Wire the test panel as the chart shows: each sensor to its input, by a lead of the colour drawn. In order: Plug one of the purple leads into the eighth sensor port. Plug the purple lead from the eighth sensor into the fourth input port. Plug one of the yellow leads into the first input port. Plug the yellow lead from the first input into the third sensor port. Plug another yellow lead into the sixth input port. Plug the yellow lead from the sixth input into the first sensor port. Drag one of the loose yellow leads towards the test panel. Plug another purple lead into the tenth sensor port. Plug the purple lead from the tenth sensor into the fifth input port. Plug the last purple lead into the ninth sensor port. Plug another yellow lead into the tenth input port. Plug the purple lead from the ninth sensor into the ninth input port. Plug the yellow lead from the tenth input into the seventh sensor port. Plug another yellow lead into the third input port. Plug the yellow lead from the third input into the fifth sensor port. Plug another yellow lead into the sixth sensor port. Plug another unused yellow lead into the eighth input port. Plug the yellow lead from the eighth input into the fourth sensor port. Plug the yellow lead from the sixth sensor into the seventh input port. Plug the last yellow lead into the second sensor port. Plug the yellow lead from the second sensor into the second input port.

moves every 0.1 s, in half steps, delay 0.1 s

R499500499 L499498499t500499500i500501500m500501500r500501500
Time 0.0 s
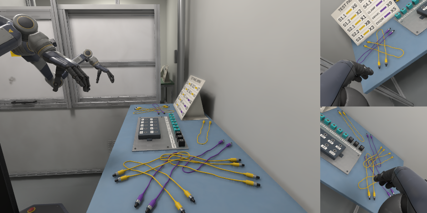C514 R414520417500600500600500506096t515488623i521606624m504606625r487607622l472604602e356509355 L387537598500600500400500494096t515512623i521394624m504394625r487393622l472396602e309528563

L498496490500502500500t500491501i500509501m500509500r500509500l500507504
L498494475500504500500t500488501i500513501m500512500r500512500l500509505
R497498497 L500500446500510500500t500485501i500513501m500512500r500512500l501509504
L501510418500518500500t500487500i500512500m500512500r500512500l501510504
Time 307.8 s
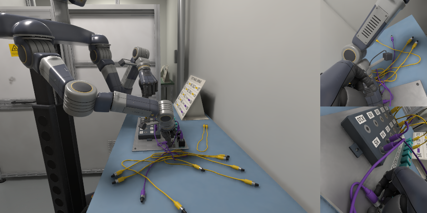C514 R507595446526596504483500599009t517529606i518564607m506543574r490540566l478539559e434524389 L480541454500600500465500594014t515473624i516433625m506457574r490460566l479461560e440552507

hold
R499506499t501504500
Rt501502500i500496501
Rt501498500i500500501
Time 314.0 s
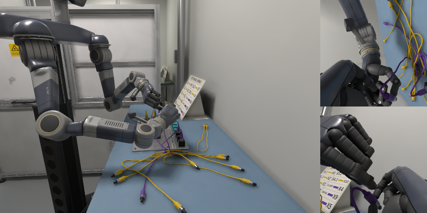C514 R508558449523544587557421524002t517534606i518558608m507545563r490543556l478542551e408548392 L500550448584551478527496596014t515473624i516433625m506457574r490460566l479461560e420563526

L511518499
L507512501
L501506501
L499502501
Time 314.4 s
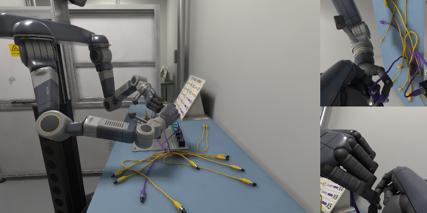C514 R508558449523544587557421524002t517534606i518558608m507545563r490543556l478542551e408548392 L503554448584551478527496596014t515473624i516433625m506457574r490460566l479461560e419563526

L499500501
hold
hold
L499498501
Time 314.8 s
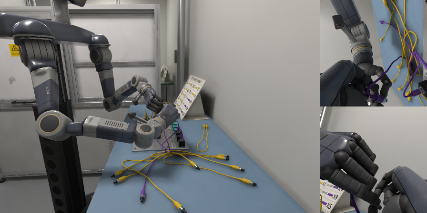C514 R508558449523544587557421524002t517534606i518558608m507545563r490543556l478542551e408548392 L503555448584550478527496596014t515473624i516433625m506457574r490460566l479461560e419563526

hold
hold
hold
hold
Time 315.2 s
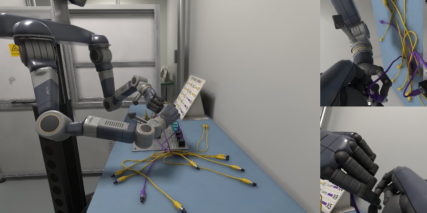C514 R508558449523544587557421524002t517534606i518558608m507545563r490543556l478542551e408548392 L503554448584551478527496596014t515473624i516433625m506457574r490460566l479461560e419563526

hold
Lt500496500i499504500
L499498501500500497500
Li500505500
